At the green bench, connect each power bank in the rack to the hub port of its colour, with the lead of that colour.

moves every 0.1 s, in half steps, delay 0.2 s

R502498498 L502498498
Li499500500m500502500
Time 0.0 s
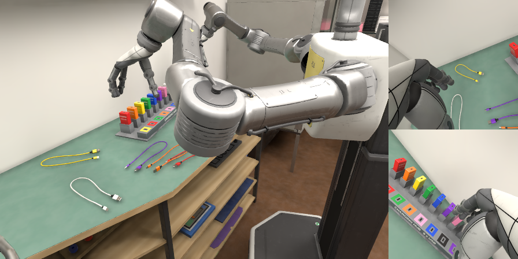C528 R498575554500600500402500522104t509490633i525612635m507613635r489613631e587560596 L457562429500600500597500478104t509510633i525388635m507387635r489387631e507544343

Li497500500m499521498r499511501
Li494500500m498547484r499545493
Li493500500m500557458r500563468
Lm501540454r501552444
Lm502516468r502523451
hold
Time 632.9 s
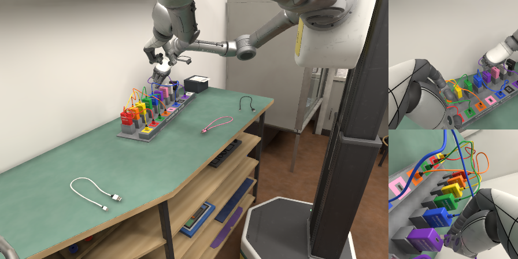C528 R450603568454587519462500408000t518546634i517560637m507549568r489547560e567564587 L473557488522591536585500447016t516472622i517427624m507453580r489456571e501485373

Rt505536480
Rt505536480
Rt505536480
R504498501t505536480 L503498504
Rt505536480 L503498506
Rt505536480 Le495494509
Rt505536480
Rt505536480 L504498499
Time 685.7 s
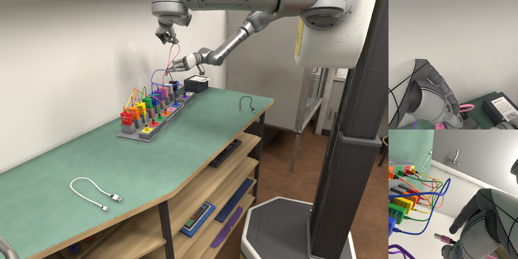C528 R467583563402519492504484401011t515532634i517570635m507547580r489543571e588534619 L475553571538582542574500433000t519453624i520443625m507452568r489454560e487501443

Lt505467478
Rt501503500i500498500 Lt505467478
R502498498t501505500i500496500 Lt505467478
Lt505467478
Rt500504500i500496500 Lt505467478
Rt501504500i501496500 Lt505467478
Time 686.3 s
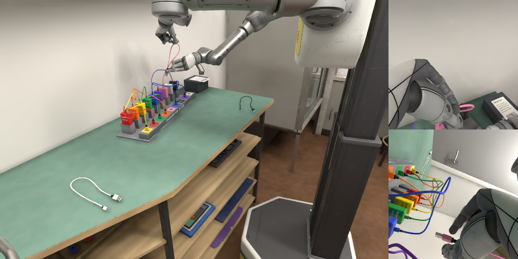C528 R466583563402520492504483401007t516534634i517568635m507547580r489543571e588534619 L475553571538582542574500433000t519453624i520443625m507452568r489454560e487501443

Rt501504500i501496500 Lt505467478
Rt501504500i501496500 Lt505467478
Rt501504500i500496500 Lt505467478
Rt501502500i500497500 Lt505467478
Rt501513495i502487495m500500499r500501499 Lt505467478
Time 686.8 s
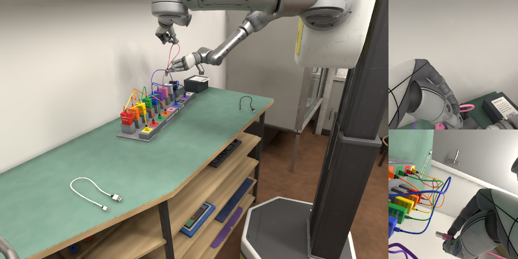C528 R466583563402520492504483401000t517540634i518563636m507547580r489543571e587534619 L475553571539582542574500433000t519453624i520443625m507452568r489454560e487501443

Rt503527488i505474487m500500497r500500497 Lt505467478
Rt504536480i507465479m500500496 Lt505467478
R503500493502500498500t504535481r500500497 L496502488t505467478
R504506487501502496500t504535481i507465480m500500497r500500497 L486508474t505467478e497500484
R507516479501506492500t504534482m500500497r500500497 L481516459t505467478e496504474
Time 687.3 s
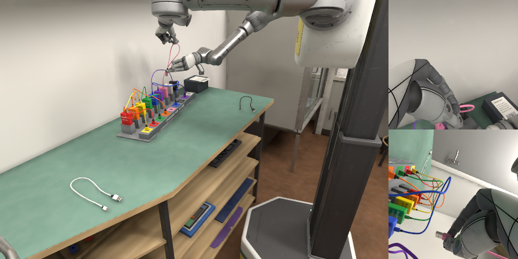C528 R466583563402520492504483401000t517543634i517560635m507547578r489543569e587534619 L475553571539582542574500433000t519453624i520443625m507452568r489454560e487501443

R511526470502510488500t504534482m500500497r500501497 L481526448t505467478e494510463
R514530459504510485500t504534482m500500497r500501497 L485532446t505467478
R517532455503510483500t504534482m500500497r500501497 L489536445t505467478
R520534458503512481500t504534482m500500497r500501497e559672413 L491538447t505467478
R519540465503518479500t504534482m500500497e544650398 L491546443t505466478
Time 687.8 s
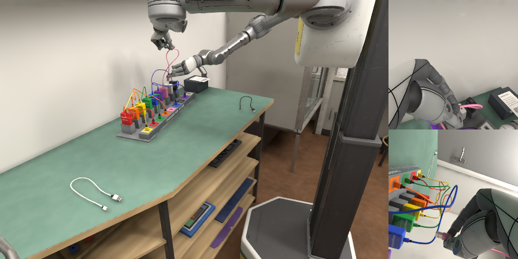C528 R467588559404528498498485401000t517543633i518560635m507547573r489544565e593546616 L470557562538582542574500433000t519453624i520443625m507452568r489454560e485503434

R516548463504520477500t504535481m500501498r500501498e523620391 L486554437t505466478
R514554461504522475500t504535481m500501498r500501499e509594393 L484564440t505467478
R510556464504522473500t504535481m500501499r500501499e498570403 L483570446t505467478
R505552471504520475500t504535481 L483566458t505466478
R499548480504518477500t504535481 L486560474t505466478
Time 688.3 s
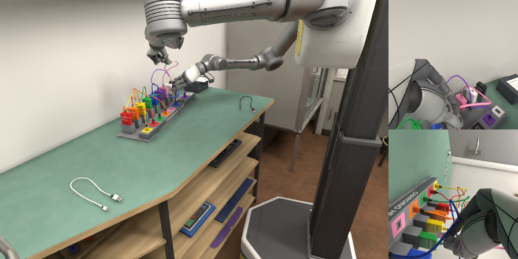C528 R473603548414549513479490403000t517544633i518560635m507548568r489546561e604583589 L466573545538582542574500432000t519453624i520443625m507452568r489454560e485512421

R492540487503514479500t504535481 L486550488t505466478
R485532494501510484500t504535481 L484538499t505466478
R480522501502508488500t504535481 L482526503t505466478e498500527
R481512505501504492500t504535481 L481514507t505466478e499490529
R485502505499502496500t504535481 L485506507t505466478e498488527
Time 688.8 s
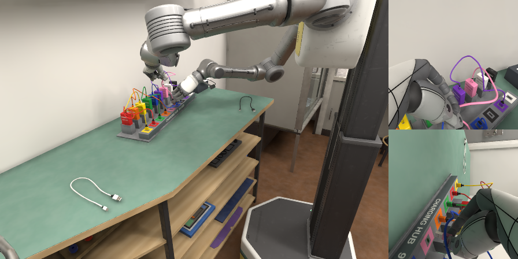C528 R472617544429565526464498407000t517544633i518560635m507548568r489546560e599591574 L461588539539582542574500432000t519453624i520443625m507452568r489454560e486520420

R488498504t504535481 L488500504t505466478e499490520
R494500503500500498500t504535481 L496498501500498502500t505466478e498494514
Rt504535481 L502496502t505466478e500496510
Rt504535481 Lt505466478e499498508
Rt504535481 L504498499t505466478
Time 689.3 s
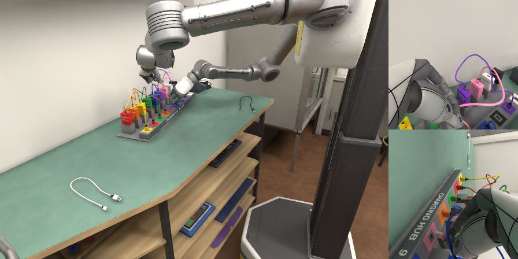C528 R468619545432568528462500408000t517544633i518560635m507548568r489546560e594590573 L456591540539582542574500433000t519453624i520443625m507452568r489454560e486517424

Rt504535481 Lt505466478
Rt504535481 Lt505466478
R502500500498500502500t504535481 L506500499t505466478
R504504501490496504500t504535481 L506506501t505466478
R507508503487494504500t504535481 L508510501t505466478
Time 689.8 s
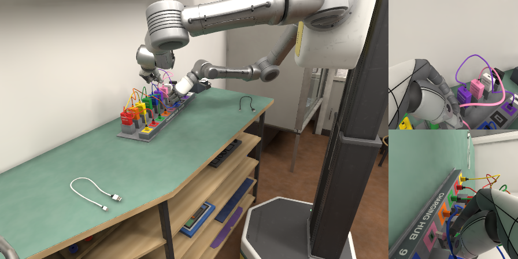C528 R468619545433569528462500407000t517544633i518560635m507548568r489546560e594590573 L456591540538582543574500433000t519453624i520443625m507452568r489454560e486517424

R503508506490496504500t504535481 L505508503t505466478
R497504505t504535481 L498504502t505466478
R494500501t504535481 L496502501t505466478
R494500501t504535481 L496500501t505466478
R494500501t504535481 L496498501t505466478
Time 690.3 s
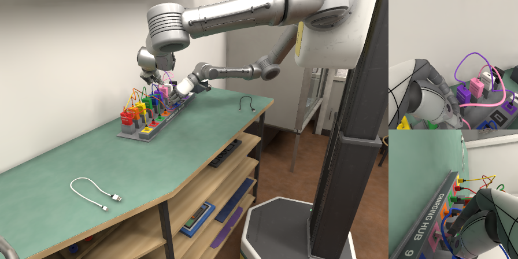C528 R467621546430568521465493407000t517544633i518560635m507548568r489546560e595589577 L456593541538582542574500433000t519453624i520443625m507452568r489454560e486519425

R496500503t504535481 L496498503t505466478
R498500500503500506500t504535481 Lt505466478
R502502500506500511500t504535481 L504500499t505466478
R508504497508498521500t504535481 L508500497t505466478
R512506496510496527500t504535481 L511500494t505466478
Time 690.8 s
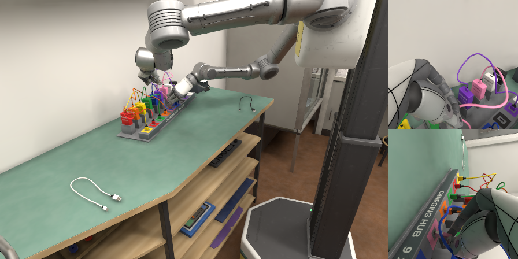C528 R466621547429567521465493407000t517544633i518560635m507548568r489546560e594589576 L454593542538582543574500433000t519453624i520443625m507452568r489454560e486517428

R512508496510494525500t504535481 L513502496t505466478
R510510496507492519500t504535481 L512504496t505466478
R508512499504496513500t504535481 L508506497t505467478
R506512497504502510500t504535481 L506508497t505467478
R504512497t504535481 Lt505466478
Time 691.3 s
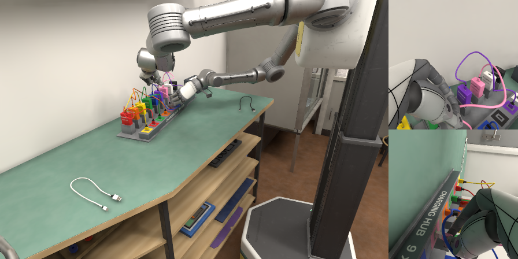C528 R467622546416550523470494405000t517544633i518560635m507548568r489546560e601591576 L456594541538582542574500433000t519453624i520443625m507452568r489454560e486520426

Rt504535481 Lt505466478
Rt504535481 Lt505466478
Rt504535481 Lt505466478
Rt504535481 Lt505466478
Rt504535481 Lt505466478
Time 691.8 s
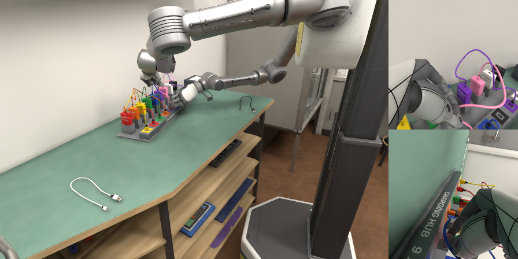C528 R468623546415546524470494405000t517544633i518560635m507548568r489546560e603593573 L456595541538582542574500433000t519453624i520443625m507452568r489454560e486521426

Rt504535481 Lt505466478
R500504500500498498500t504535481 L504500499t505466478
R500508500498496498500t504535481 L504502499t505466478
R500510500498496498500t504535481 L502502500t505467478
R500512502498496498500t504535481 L502502500t505467478
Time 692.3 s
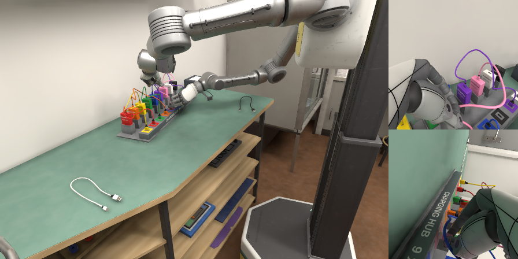C528 R468623546415547523470494405000t517544633i518560635m507548568r489546560e603593574 L457595541538582542574500433000t519453624i520443625m507452568r489454560e486521425

R500516502497498496500t504535481 L502504500t505466478
R500518502t504535481 Lt505466478
R500520500497498496500t504535481 L500504500t505466478
R500520502t504535481 Lt505467478
R500522502t504535481 L502504502t505467478
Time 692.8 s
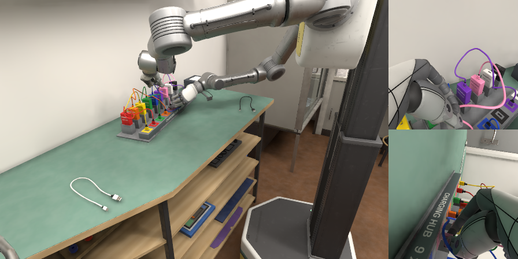C528 R468624546414547521472492404000t518544633i518560635m507548568r489546560e602591577 L457596541538582543574501433000t519453624i520443625m507452568r489454560e486522426

R500520502498500498500t504535481 L502502500t505466478
Rt504535481 Lt505466478
R498518500t504535481 Lt505466478
Rt504535481 Lt505466478
Rt504535481 Lt505466478
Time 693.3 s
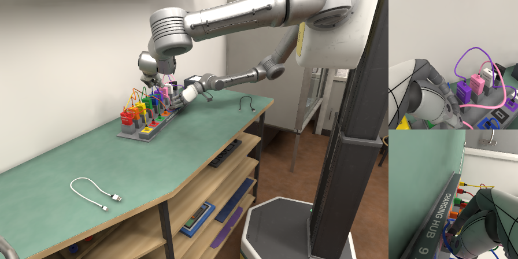C528 R468625546414547519473490404000t518544633i518561635m507548568r489546560e601590579 L457597541538582543574500433000t519453624i520443625m507452568r489454560e486522426

Rt504535481 Lt505466478
Rt504535481 Lt505466478
Rt504535481 L498502500t505466478
Rt504535481 Lt505466478
Rt504535481 Lt505466478
Rt504535481 Lt505467478
Rt504535481 Lt505467478
Rt504535481 Lt505466478
R498514500t504535481 Lt505466478
R498508498504500497500t504535481 Lt505466478
R498502498504502497500t504531484i507467482m500500501r500500501 Lt505466478
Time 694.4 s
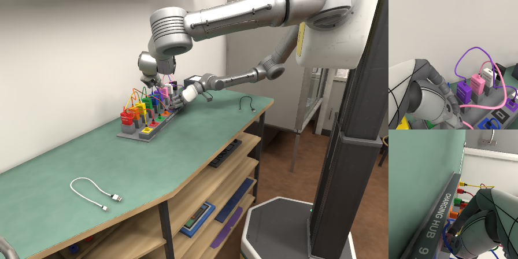C528 R468625546414547519473490404000t518544633i518561635m507548568r489546560e601590579 L457597541538582543574500433000t519453624i520443625m507452568r489454560e486522427

R498500498502502500500t501517493i503481492m500498503r500498505 Lt505466478
R498498498t499500500i500497499m499500506r500497507 Lt505466478
Rt498490501i499507500m499499507r500499506 Lt505466478
Rt498487501i499510500r500500506 Lt505466478
R500498500t498487500i499511500m500500502r500500505 Lt505466478
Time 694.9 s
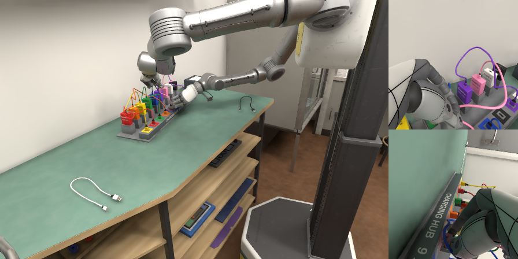C528 R468625546415548521472492404000t517543633i517561635m507547571r489544565e602591577 L456597541538582542574500433000t519453624i520443625m507452568r489454560e486522427

Rt499495500i499505500m500500502 Lt505466478
Rt500499500i499500500m500500502 Lt505466478
Rt500502500i500498500m500500502 Lt505466478
Rm500500502 Lt505466478
Rm500500502 Lt505466478
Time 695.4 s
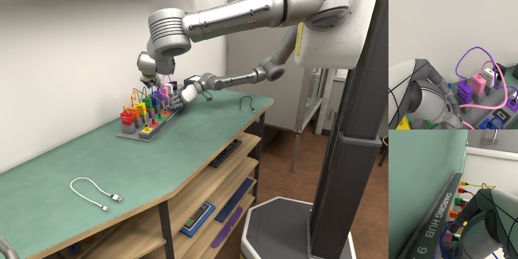C528 R468625546415548521472492404013t515530634i516571635m507547577r489544571e602591577 L456597541538582542574500433000t519453624i520443625m507452568r489454560e486522426

Rm500500502 Lt505466478
Lt505466478
Lt505466478
Lt505466478
L508498499t505467478
R502500500 Lt505467478
Lt505466478
Lt505466478
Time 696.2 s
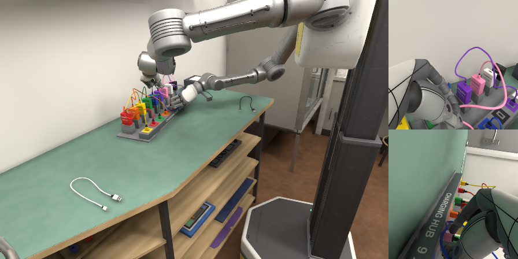C528 R468625546415548521472492404011t515531634i517570635m507547580r489544572e602591577 L457597541538582542574500433000t519453624i520443625m507452568r489454560e486522426

Lt505466478
Lt505467478
L504490501t505467478
L503482506t505467478
L503484504t503474484i505524482m500500501r500500501
L502492502t499498495i501502494m500501506r500501505
Lt496521499i497480499m500502507r500501506
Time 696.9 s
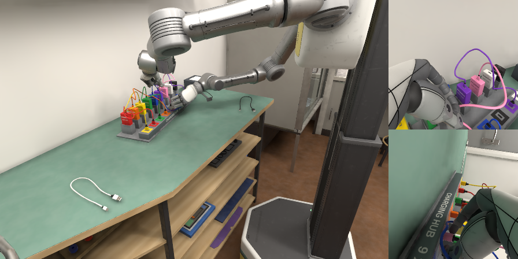C528 R468625546415548521472492404011t515531634i517570635m507547580r489544572e602591577 L456595542538582543574500433000t519453624i520443625m507452568r489454560e486521426

Lt495529500i496474500m500501510r500503508
Lt495529501i496475502r500502507
Lt498513500i499489500
Li500498500
Lt500499500m500500501
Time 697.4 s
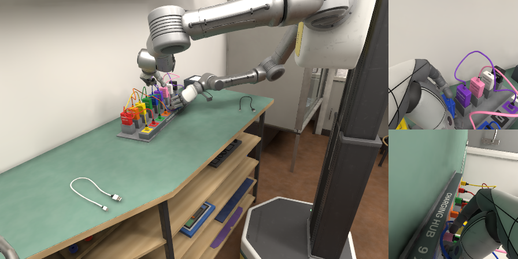C528 R468625546415548521472492404011t515531634i517570635m507547580r489544572e602591577 L456595542538582542574500433021t515475623i517422624m507454577r489456568e486521427

L501490494t500501502i500498503
L496480488
L491460483t499502502
L487440480t499502502i500500501
R506492497 L489424480
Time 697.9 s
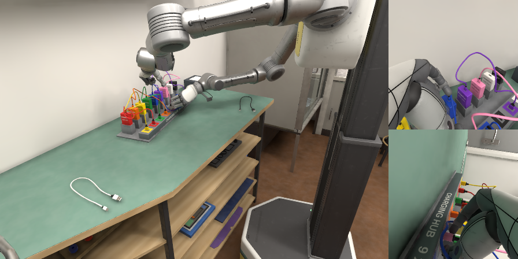C528 R468625546415548521472492404011t515531634i517570635m507547580r489544572e602591577 L455593541538582543574500433034t514483624i516414626m507453580r489457571e486519426

R513486496e496498501 L491412481e497420492
R523476492e516508489 L495418485
R533464491e526512488 L498438490
R543454489e534510496 L501464494
R551446490t500502500i500499500e539506502 L504486497
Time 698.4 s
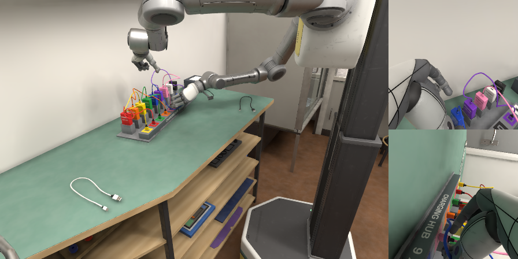C528 R470622545415548521472492404011t515531634i517570635m507547580r489544572e604591577 L451573537538582543574501433036t513485626i516414627m507453580r489457571e485500422

R558438495t501506499i501495499m500500499r500500498e544504507 L504496499
R565432500t500499500i500501500r500499500e547498515
R567432511t500498500i500501500m500500501e547490529
R565436526i499502501r500500501
R560440543
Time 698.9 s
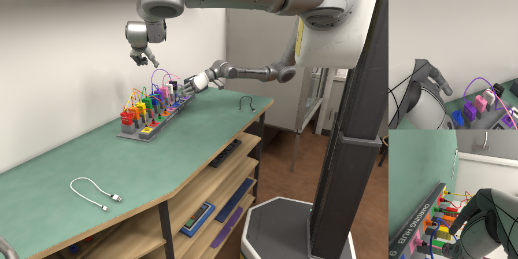C528 R485607544415548521472493404006t516535634i517567635m507547579r489544571e617593577 L450569536538582543574500433036t513485626i516414627m507453580r489457571e485497421

R553444552
R542458546
R529470530
R514482514
R507494503
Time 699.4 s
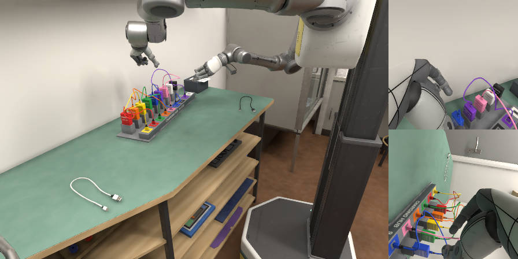C528 R499592553415548521472492404010t515532634i516570636m507547580r489543572e631585591 L451569536538582542574500433036t513485626i516414627m507453580r489457571e485497421

R502498500
hold
Lt500499499i500500499
R503496506502502500500 L501500492498498500500t501495496i500504496
R507494515502504498500 L499500480498494500500t502492496i501507496
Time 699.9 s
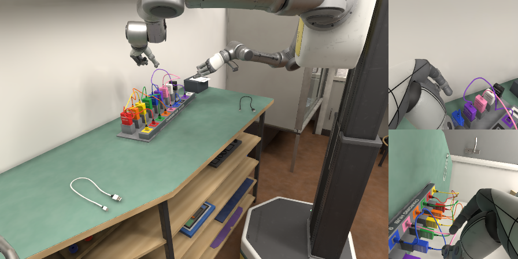C528 R502590557415548521472492404010t515532634i516570636m507547580r489543572e632583593 L451569536538582542574500433036t513485626i516414627m507453580r489457571e485497421

R509490533499506496500 L494504464496490499500t502490497i501509498
R513486553499508496500e513480520 L490508449492484499500i501510500
R515482568499512496500 L485512432490476500500i501511500
R519480580499514494500 L479514418488472500500t501497500i501505500
R520480586499514492500 L475516409486470500500t501496500i501505500
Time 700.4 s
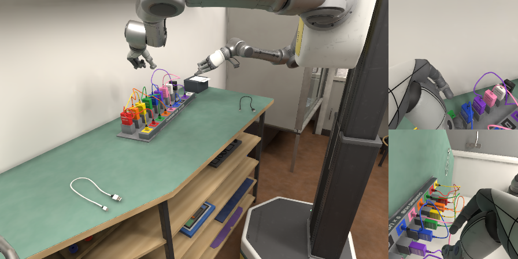C528 R504588566417550525467493406010t515532634i516570636m507547581r489543572e635580596 L448570527534584542581497441019t516474622i517426624m507453580r489457571e485496416

R519478590501516494500 L474518403484466501500i500504500
R519478588501516494500 L474518405484466499500t501496500i500503500e512502449
R520478588499516494500e517462528 L474518405486468498500t501496501e512494460
R521478590499516492500e517462528 L472518403484468499500t501496501e512494462
R519480588501516492500 L472518403484466499500t500498500i501504499m500500499e511498468
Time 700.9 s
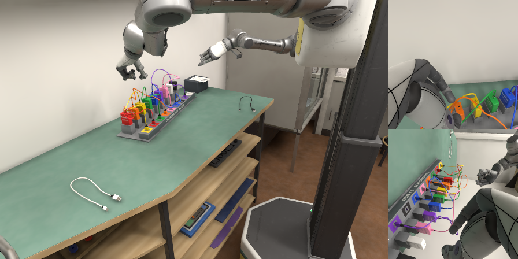C528 R509582591425555536454495412010t515532634i516570636m507547581r489543572e642568606 L439575502521590538595490470010t516469622i518433624m507453580r489457571e488500398

R519478588501516494500 L470516404484466501500t500498500i500501500m499500500e511496470
R520478588499516494500 L472518403484466501500e509496478
R520478586499514494500 L472516405484468499500
R519478588501514494500 L472516405484468499500i500499500
R517480580501514494500 L472518405482466501500
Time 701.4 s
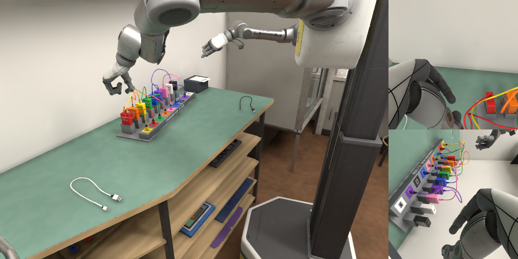C528 R515577617435561545441497419010t515532634i516570636m507547581r489543572e648556613 L430581475510595530599488503006t517465623i518434624m506453580r489457571e492499387

R515482568499512494500 L470518406482466501500e503500493
R512486551499510496500 L470520406484466499500e500500500
R509488533501508496500 L470518406484466499500e500502500
R507494517 L470518404484466501500e498508502
L470518404484466501500e497512505
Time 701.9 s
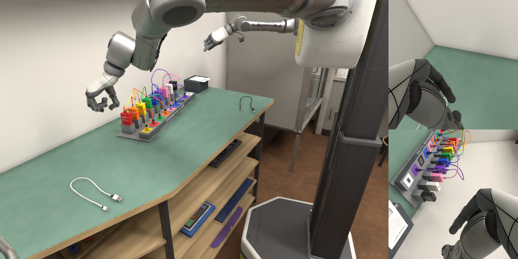C528 R519573636443564551433499426010t515532634i516570636m507547581r489543572e650544619 L422586448503598517593490536006t517465623i519433624m506453580r489457571e494498383

L473522411484468501500e494516511
L475528419484472501500e491522518
L479540433488476500500e491530518
L486550450490482500500e488536524
L491564467494488499500
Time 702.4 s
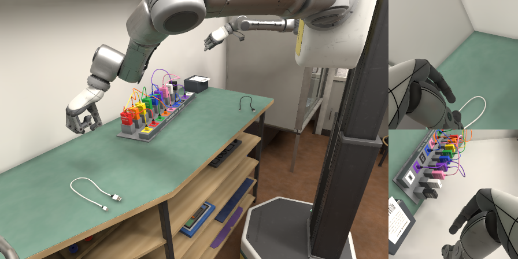C528 R520573637444564552432501427010t515532634i516570636m507547581r489543572e650543619 L413593423500600504578498563006t517465623i519433624m506453580r489457571e494501383

L497576482496494501500
L501580492
L502582498e493558532
L502574500
L502558500500500502500
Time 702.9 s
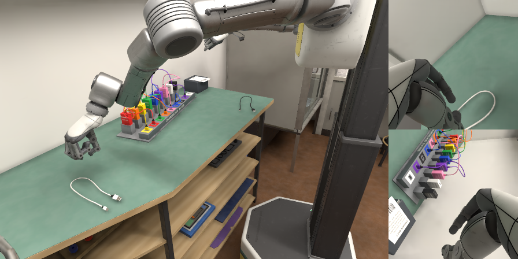C528 R520573637444564552432501427010t515532634i516570636m507547581r489543572e650543619 L411613417501600499572500569006t517465623i519433624m506453580r489457571e492514388

L502542500
L502526500
L504514499
hold
hold
